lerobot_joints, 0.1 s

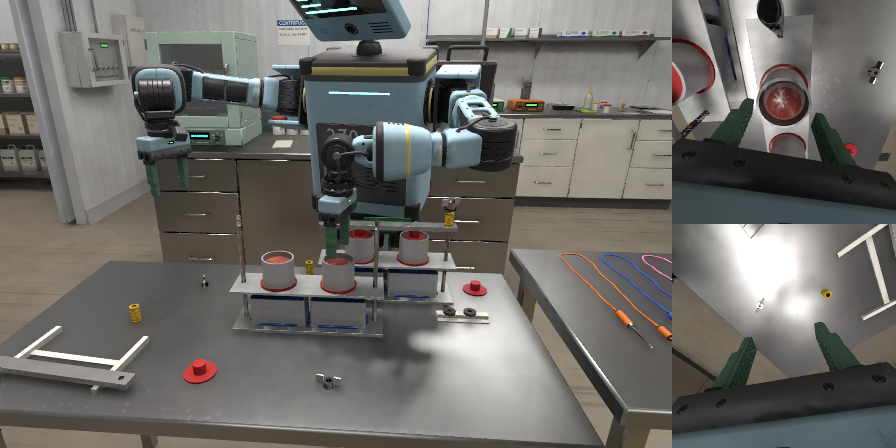R joints 114 55 -104 94 99 -87 -42, 479 -341 306, 0 0 -100, 98 -18 0, 71. L joints 90 23 -90 97 81 -88 -16, 437 64 200, 0 0 -100, 100 0 0, 71. Torso joints 512. Base. Camera 1275 376 587, -88 -33 -35, -35 94 0
{"right_j1.pos": 114.0, "right_j2.pos": 55.0, "right_j3.pos": -104.2, "right_j4.pos": 94.4, "right_j5.pos": 98.6, "right_j6.pos": -87.4, "right_j7.pos": -41.7, "right_grip.pos": 65, "left_j1.pos": 89.8, "left_j2.pos": 22.5, "left_j3.pos": -89.6, "left_j4.pos": 96.6, "left_j5.pos": 81.2, "left_j6.pos": -87.8, "left_j7.pos": -15.8, "left_grip.pos": 64, "t1.pos": 511.8, "forward.pos": 0.0, "left.pos": 0.0, "turn_left.pos": 0.0}

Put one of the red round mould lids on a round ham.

{"right_j1.pos": 114.0, "right_j2.pos": 54.9, "right_j3.pos": -104.2, "right_j4.pos": 94.3, "right_j5.pos": 98.6, "right_j6.pos": -87.4, "right_j7.pos": -41.8, "right_grip.pos": 65, "left_j1.pos": 91.3, "left_j2.pos": 22.6, "left_j3.pos": -88.3, "left_j4.pos": 97.0, "left_j5.pos": 82.9, "left_j6.pos": -89.6, "left_j7.pos": -15.7, "left_grip.pos": 61, "t1.pos": 511.8, "forward.pos": 0.0, "left.pos": 0.0, "turn_left.pos": 0.0}
